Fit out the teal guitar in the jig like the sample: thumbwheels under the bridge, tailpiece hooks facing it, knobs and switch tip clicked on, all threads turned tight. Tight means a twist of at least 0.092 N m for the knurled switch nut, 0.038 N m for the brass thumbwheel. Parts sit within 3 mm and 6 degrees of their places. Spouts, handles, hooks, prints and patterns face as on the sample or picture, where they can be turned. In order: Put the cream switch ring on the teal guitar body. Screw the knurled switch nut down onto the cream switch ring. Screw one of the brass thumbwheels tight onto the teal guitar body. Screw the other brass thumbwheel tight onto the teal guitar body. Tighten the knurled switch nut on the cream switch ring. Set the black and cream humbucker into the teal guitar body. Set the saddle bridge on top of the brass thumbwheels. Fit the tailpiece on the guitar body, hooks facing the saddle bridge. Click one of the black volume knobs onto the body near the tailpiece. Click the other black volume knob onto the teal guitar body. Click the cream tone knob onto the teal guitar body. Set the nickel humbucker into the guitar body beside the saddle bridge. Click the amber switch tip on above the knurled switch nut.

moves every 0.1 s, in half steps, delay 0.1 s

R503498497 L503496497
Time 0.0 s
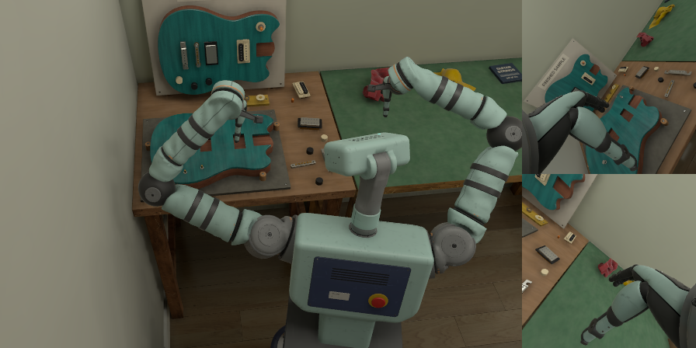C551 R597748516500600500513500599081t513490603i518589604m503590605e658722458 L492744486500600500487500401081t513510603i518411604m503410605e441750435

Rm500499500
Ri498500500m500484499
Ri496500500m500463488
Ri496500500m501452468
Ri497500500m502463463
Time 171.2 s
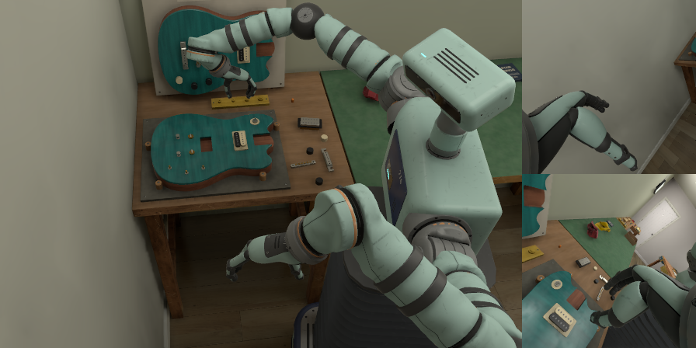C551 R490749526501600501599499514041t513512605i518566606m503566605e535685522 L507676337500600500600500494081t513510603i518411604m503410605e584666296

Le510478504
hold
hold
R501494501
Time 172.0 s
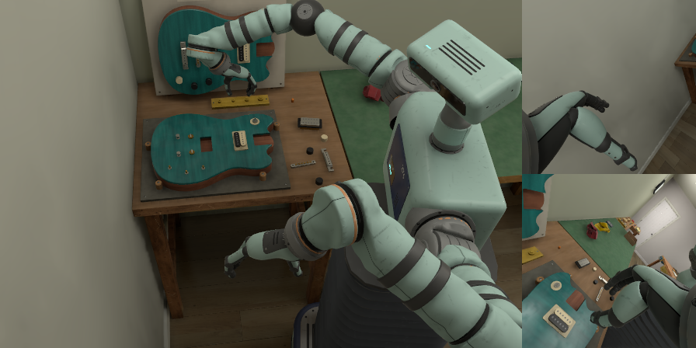C551 R491748527501600500599499514041t513512605i518566606m503566605e535682521 L506675337500600500600500493081t513510603i518411604m503410605e585660296

B533519464
B542524454
B548527447
B551529444
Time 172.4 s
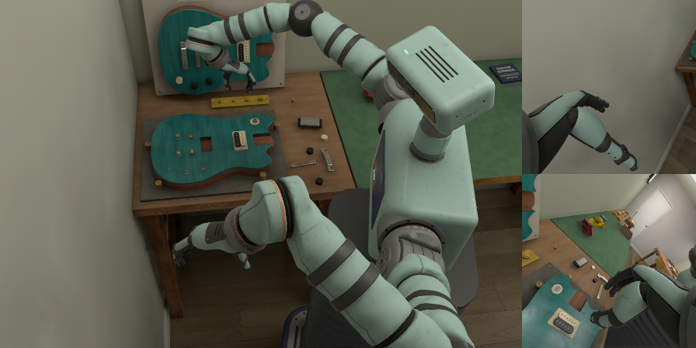C551 R489748531501600500600499502041t513512605i518566606m503566605e531682519 L481675341500600500598500481081t513510603i518411604m503410605e559660292

B551529445
B547526449
B539522457
B529517467
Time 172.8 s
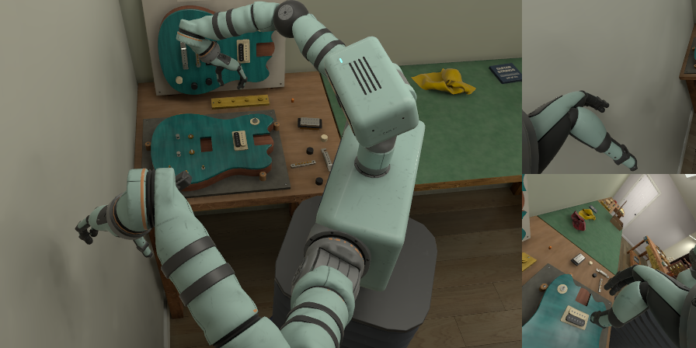C551 R484748537502600500599498486041t513512605i518566606m503566605e527682519 L445676351501600500594499466081t513510603i518411604m503410605e515660290

B518510480
hold
hold
Lm499497499
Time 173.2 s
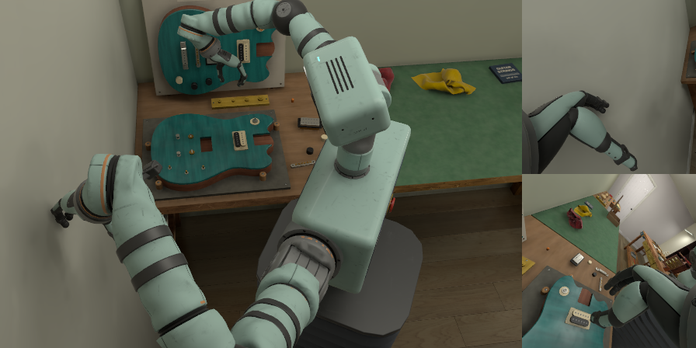C551 R484748540501600500598499481041t513512605i518566606m503566605e526681520 L437675356500600500592500461081t513510603i518411604m504412606e498661290

Lm500499500
hold
hold
hold
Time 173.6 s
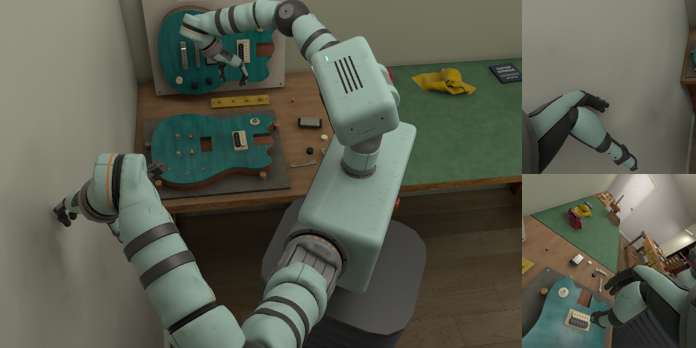C551 R485748540501600500598499481041t513512605i518566606m503566605e525682520 L437675356500600500592500461081t513510603i518411604m503410605e498660291

hold
hold
hold
R521508493500510500500t500505500i500496500m500497500
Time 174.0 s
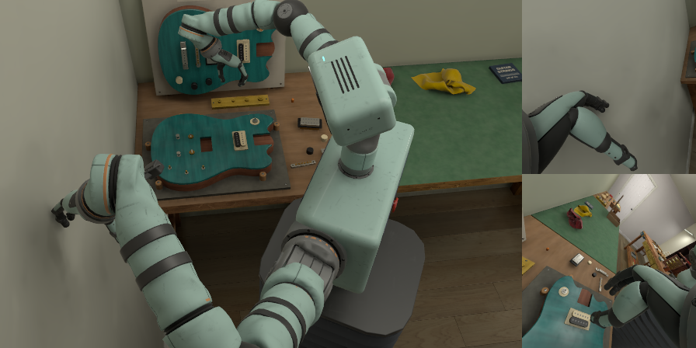C551 R485748540501600500598499481041t513512605i518566606m503566605e525682520 L437675356500600500592500461081t513510603i518411604m504410606e498660291

R538520484500522500500t500506500i500495500m500495500
R552528479500528500500i500495500
R561532476500534500500t500505500i500494500m500496501
R566534473500536500500t500502500i500498500
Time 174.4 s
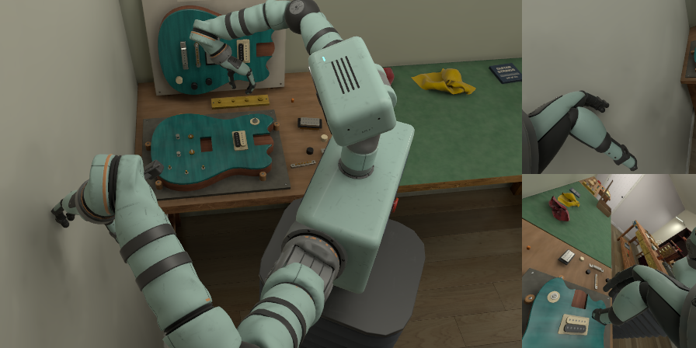C551 R493754536501600501593499464032t513517605i518561606m503561605e533683524 L437675356500600500592500461081t513510603i518411604m504410605e498660291

R566534470499536501500t500507499i500495499m500498500
R568534469499538501500t500502500i500499500m500497500
R568534469500538500500t500506499i500495499m500497499
R568534469500536500500t501512497i499492498m500494498
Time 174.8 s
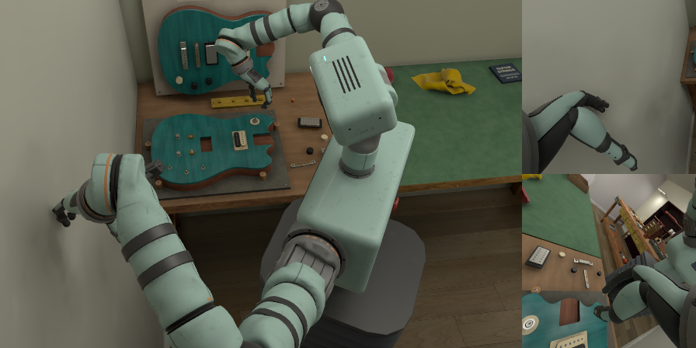C551 R508762529501600501580500440024t513521604i518557605m503558606e549687531 L437675356500600500592500461081t513510603i518411604m504410605e498660291

R568536469499536501500t500499500i500501500m500499500
R568536469499538501500
R569534467500538500500
R575536465499536499500
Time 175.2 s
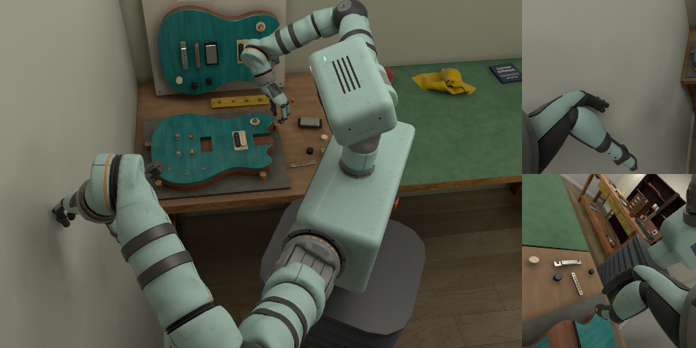C551 R522770523500600501559501420021t513523604i518556605m503556605e565689533 L437675356500600500592500461081t513510603i518411604m504410605e498660291

R578540462497536500500t500499500m500501500
R576548463499534501500
R572556465499532501500
R549574476500524500500
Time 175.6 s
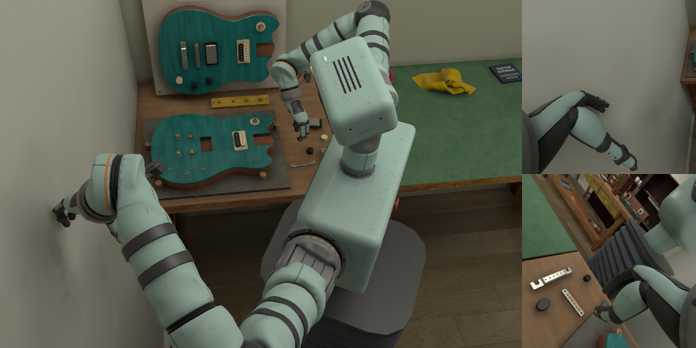C551 R539781514500600500536500407023t513521604i518557605m503557605e579689532 L437675356500600500592500461081t513510603i518411604m504410605e498660291

R524588487500514500500
R507584496500510500500e467544510
R500568500500506500500e466540509
R500536500501502501500
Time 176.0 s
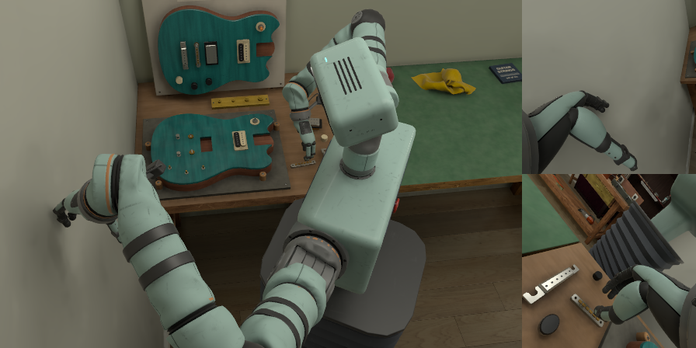C551 R544800512501600500525500403024t513521604i518557605m503557605e577696533 L437675356500600500592500461081t513510603i518411604m504410605e498660291

hold
R503498497
hold
hold
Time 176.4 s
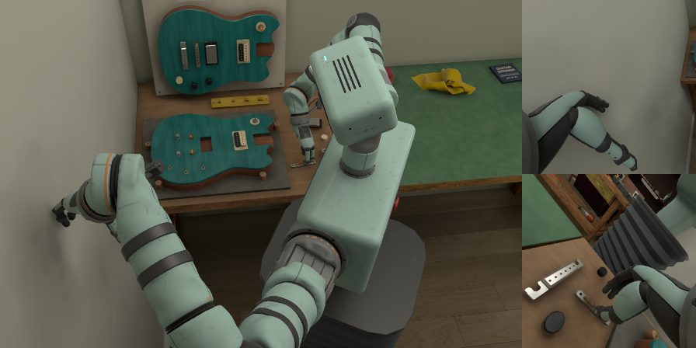C551 R544803512500600500524500403024t513521604i518557605m503557605e575699534 L437675356500600500592500461081t513510603i518411604m504410605e498660291

hold
hold
R499496501
hold
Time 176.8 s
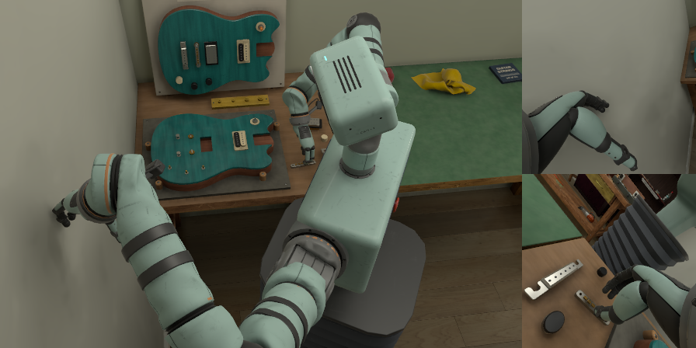C551 R543803512500600500524500403024t513521604i518557605m503557605e575699534 L437675356500600500592500461081t513510603i518411604m504410605e498660291

hold
hold
R499512499500502500500
R494526500499504501500
R496526501
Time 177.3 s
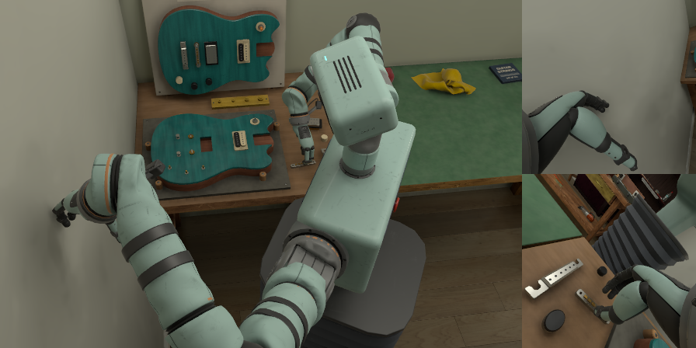C551 R543804512500600500524500403024t513521604i518557605m503557605e574700534 L437675356500600500592500461081t513510603i518411604m504410605e498660291

R500520500500502500500
R501518499
R501516499
R501508499
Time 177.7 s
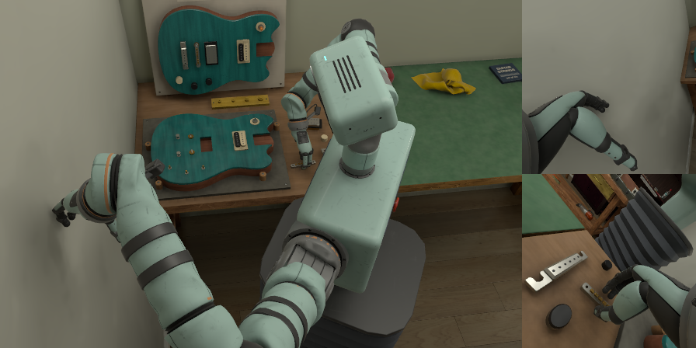C551 R542809512500600500522500402024t513521604i518557605m503557605e572704534 L437675356500600500592500461081t513510603i518411604m504410605e498660291

hold
hold
hold
Rt500502500i500498500m500497500
Rt500504500i500496500m500495500
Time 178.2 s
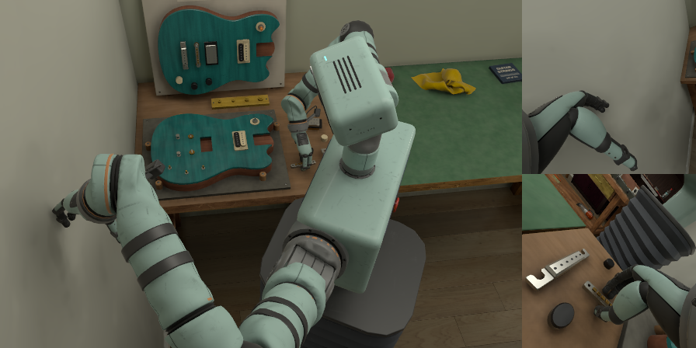C551 R542811512500600500522500402023t513521604i518557605m503557605e572705534 L437675356500600500592500461081t513510603i518411604m504410605e498660291

hold
Rt500504500i500495500m500495500
Rt500504500i500495500m500495500
Ri500495500m500495500
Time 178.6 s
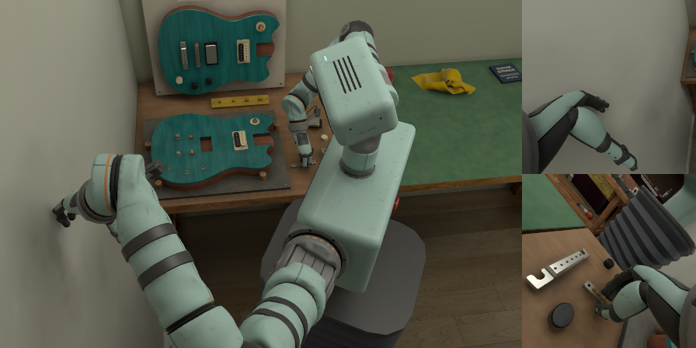C551 R542811512500600500522500402015t513525604i518553605m503552605e572705534 L437675356500600500592500461081t513510603i518411604m504410605e498660291

Rt500504500i500495500m500495500
Rt500499500i500495500m500499500
Ri500495500
Rt500505499i500497499m501498499
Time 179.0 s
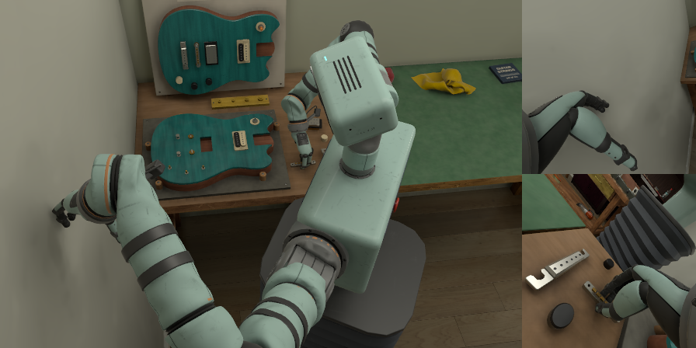C551 R542811512500600500522500402010t513526605i518549606m503548606e572705534 L437675356500600500592500461081t513510603i518411604m504410605e498660291

Rt501514496i499494497m501495498
Rt502521493i499491495m501493497
R500496500t502520493i499489495m500493497
R501476499
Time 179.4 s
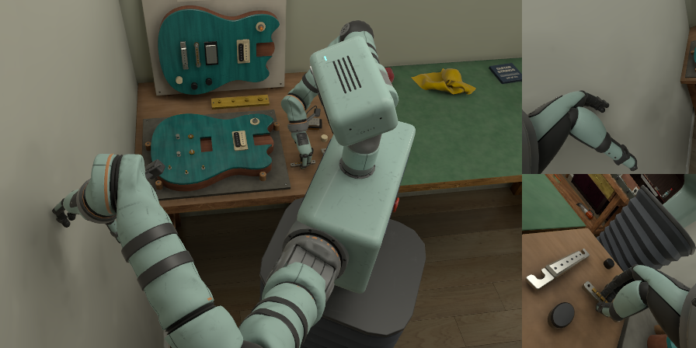C551 R542811512500600500522500402007t513528604i518548605m504548605e572705534 L437675356500600500592500461081t513510603i518411604m504410605e498660291

R501448499m500493497
R503422497
R503404497
R500394497
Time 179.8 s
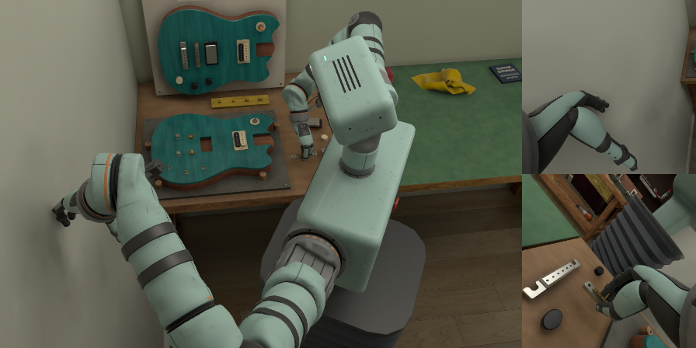C551 R542798512499600500522500402007t513528604i518548605m504548605e576698534 L437675356500600500592500461081t513510603i518411604m504410605e498660291

R500390497
R501398499499500499500
R501414499
R501450499
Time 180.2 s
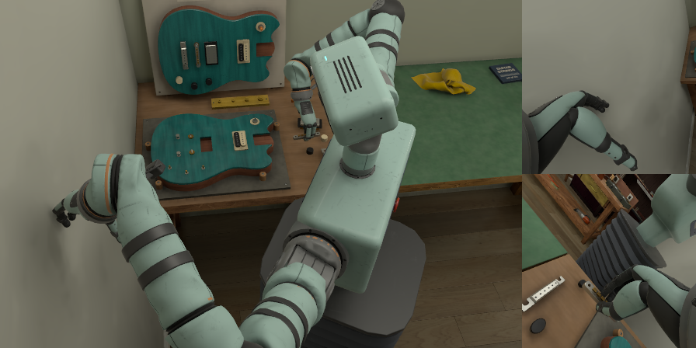C551 R543776512500600500522500402007t513528604i518548605m504548605e587685529 L437675356500600500592500461081t513510603i518411604m504410605e498660291

hold
hold
hold
R500496500
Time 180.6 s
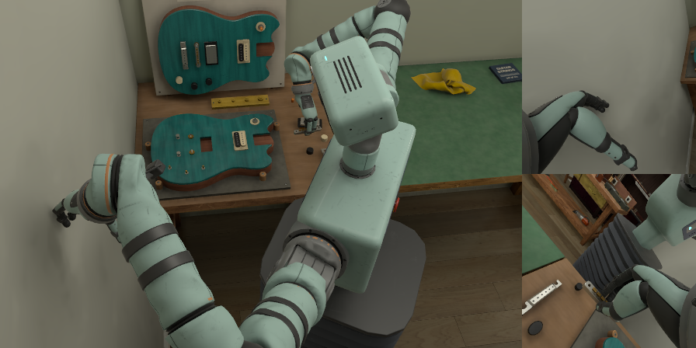C551 R543772512500600500522500402007t513528604i518548605m504548605e590683528 L437675356500600500592500461081t513510603i518411604m504410605e498660291

hold
R499496499
R489500506
R470504516
R446506526500504500500
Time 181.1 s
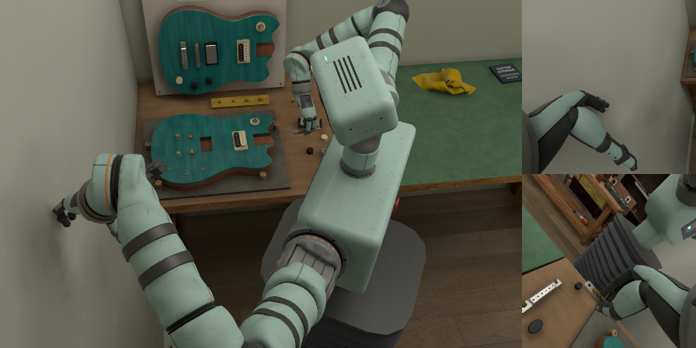C551 R541772513500600500522500403007t513528604i518548605m504548605e589683529 L437675356500600500592500461081t513510603i518411604m504410605e498660291

R419508530500508500500e442540521
R393508528500514500500e434554521
R373508520501522501500e425568518
R356502509501534501500e425578510 Le500498500
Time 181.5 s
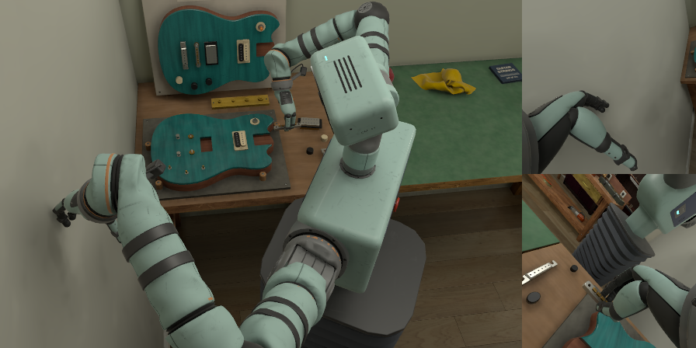C551 R524774519501600499516499401007t513528604i518548605m504548605e577692533 L437675356500600500592500461081t513510603i518411604m504410605e498660291

R346496496503546503500e428586502
R343490485503560503500e431590493
R350482478501570501500e441592483
R366478479501576501500e450590476
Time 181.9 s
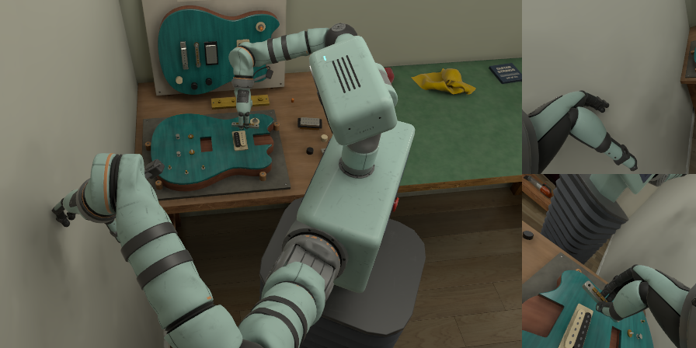C551 R490775519501600500483500401007t513528604i518548605m504548605e560710534 L437675356500600500592500461081t513510603i518411604m504410605e498660291

R385478485503580503500e460582472
R405482490503580503500e469576469
R424484500501576504500e473568468
R438490509501574504500e479560468
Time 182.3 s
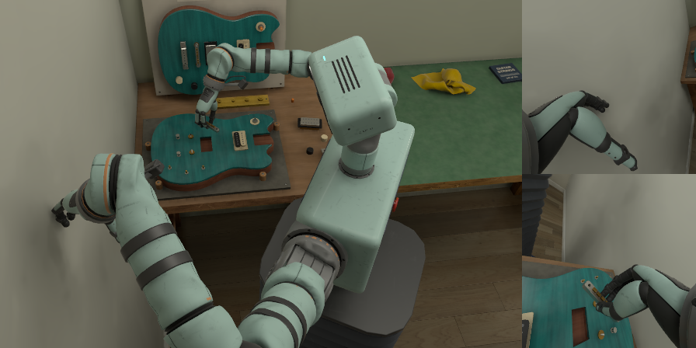C551 R464771516502600500432501427007t513528604i518548605m504548605e550728528 L437675356500600500592500461081t513510603i518411604m504410605e498660291

R453496513501568501500e482552470
R469502514501556501500e487542473
R477504514503546503500e491534477
R487504513503534503500e496522484
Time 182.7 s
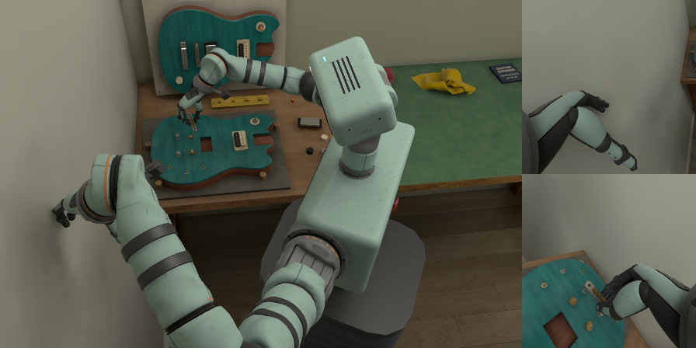C551 R453771519501600499405501469007t513528604i518548605m504548605e545739521 L437675356500600500592500461081t513510603i518411604m504410605e498660291

R496502507501522501500e499514490
R500498503
hold
hold
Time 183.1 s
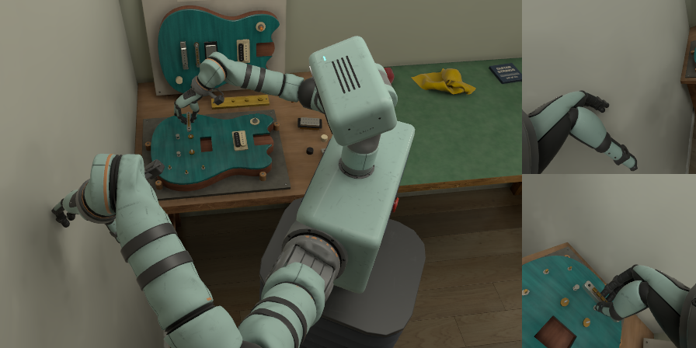C551 R451772520500600500401500486007t513528604i518548605m504548605e545743519 L437675356500600500592500461081t513510603i518411604m504410605e498660291

hold
hold
R503496500
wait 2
R504518499
R504540499
R503556500
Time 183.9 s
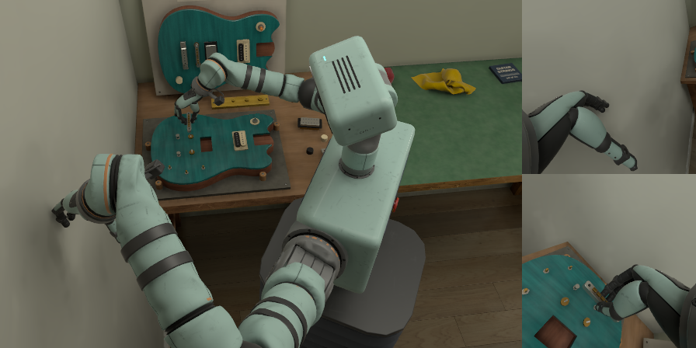C551 R451774520500600500401500486007t513528604i518548605m504548605e545744518 L437675356500600500592500461081t513510603i518411604m504410605e498660291

R503566500i499490496m500492496
R503560497
R503546497501502501500
R503524500
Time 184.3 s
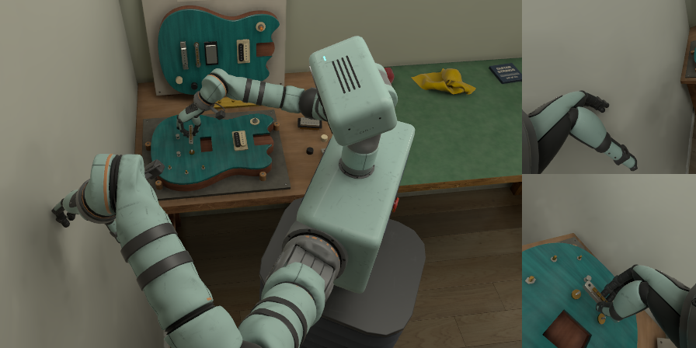C551 R451788520500600500401500486007t513528604i517548605m503547605e546749514 L437675356500600500592500461081t513510603i518411604m504410605e498660291

R503506500
hold
hold
R500496500500498500500
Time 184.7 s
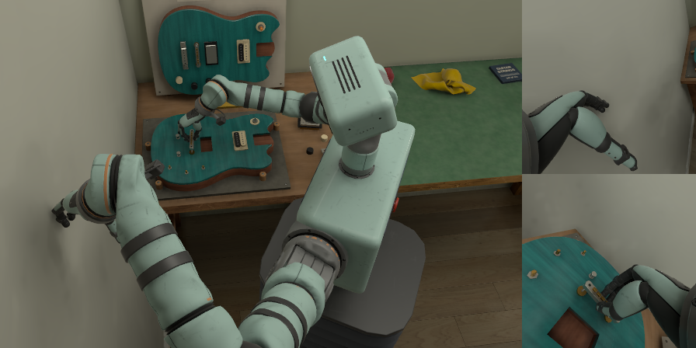C551 R451791520500600500401500487007t513528604i517548605m503547605e546751513 L437675356500600500592500461081t513510603i518411604m504410605e498660291

R497496500501492499500
R497498500503486494500
R500502500
R501506499
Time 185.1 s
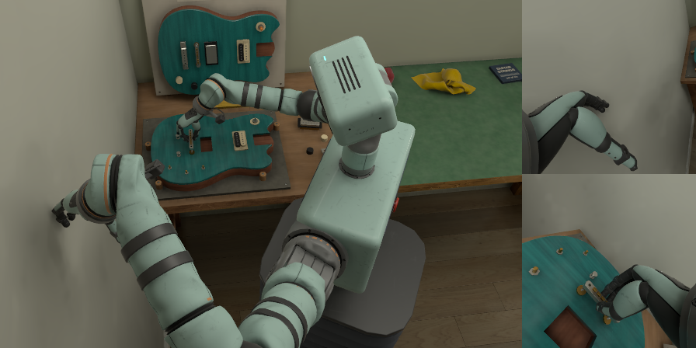C551 R451792520502600502402503480007t513528604i517548605m503547605e544749514 L437675356500600500592500461081t513510603i518411604m504410605e498660291

R501506499
R503506500
R503508500
R503508500
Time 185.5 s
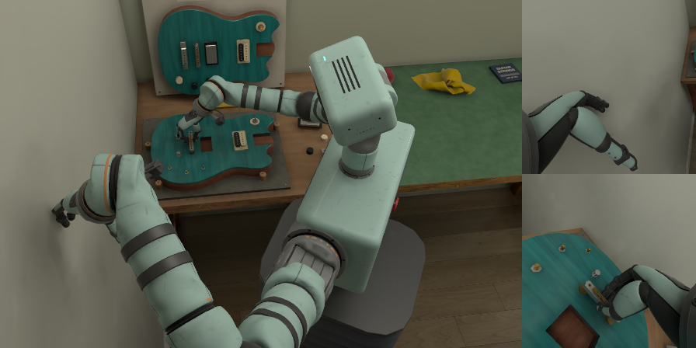C551 R451794520502600502402503480007t513528604i517548605m503547605e544750513 L437675356500600500592500461081t513510603i518411604m504410605e498660291

R503506500
R503506500
hold
hold
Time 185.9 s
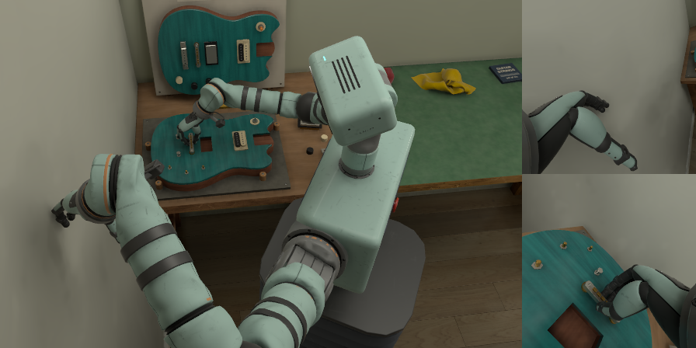C551 R451796520502600502402503480007t513528604i517548605m503547605e543751512 L437675356500600500592500461081t513510603i518411604m504410605e498660291

hold
R500498500500498500500t500514495i500492497m501495497
Rt500505499i500497499m500498499
R503496500t500499500i500501500m500501500
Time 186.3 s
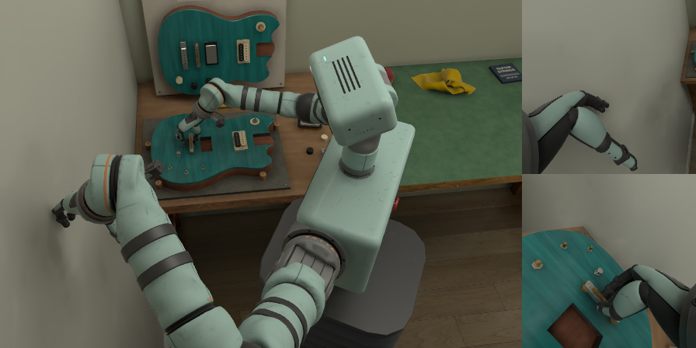C551 R451796520502600502402503479007t513528604i518548605m503547605e543751512 L437675356500600500592500461081t513510603i518411604m504410605e498660291

R503490500t500499500i500501500m500501500
R503476500t500498500i500502500m500502500
R503456500t500498500i500502500m500502500
R503434500t500495500i500506500m500507500
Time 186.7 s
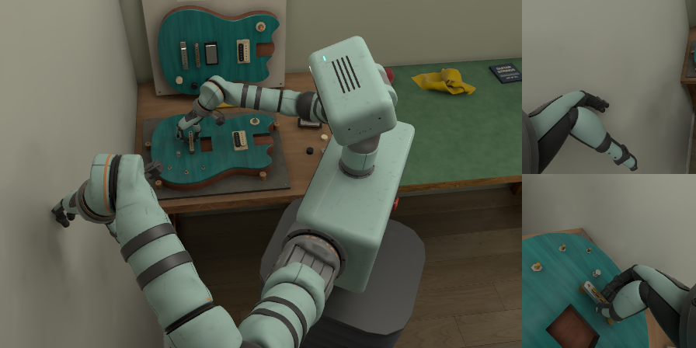C551 R451792520502600502402503479012t513525605i518550605m503549605e544750513 L437675356500600500592500461081t513510603i518411604m504410605e498660291

R501418499t500493500i500510500m500511500
R500414500
R501422501
R503452500t500499500
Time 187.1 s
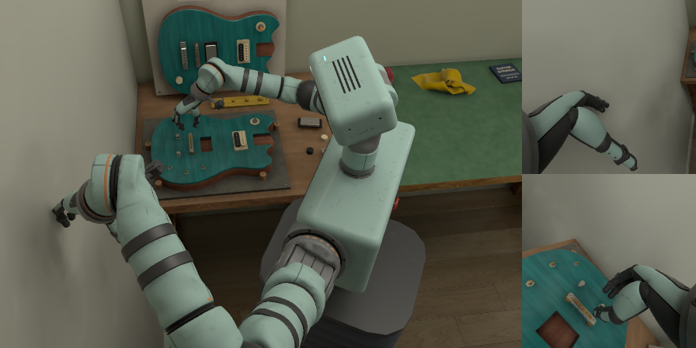C551 R451775520502600502402502479027t513519605i518559605m503559605e543743518 L437675356500600500592500461081t513510603i518411604m504410605e498660291

hold
hold
hold
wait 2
R506500497499500501500
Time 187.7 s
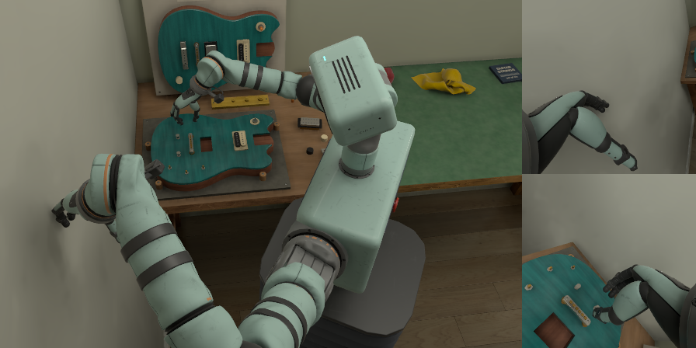C551 R451772520502600502402503479029t513518605i518560605m503560605e543741520 L437675356500600500592500461081t513510603i518411604m504410605e498660291

R520506491496498501500e514520494
R537514486490494501500e528536489
R557520483483492503500e545548483
R578522484482492504500e564556476
